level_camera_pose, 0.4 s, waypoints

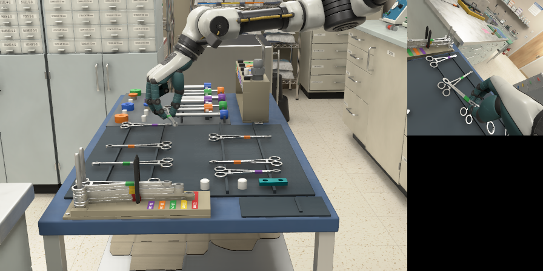R -89 315 1161, 1 100 0, -93 1 -36, 7, tips 15 35 124, 24 57 125, 6 57 126, -10 43 56, -22 42 51. Base. Camera 426, 0 31 95, 100 1 0
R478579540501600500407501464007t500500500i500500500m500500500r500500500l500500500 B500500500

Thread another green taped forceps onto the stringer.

R479575539501600500439501421000t501515495i499494498m500491496l501500500
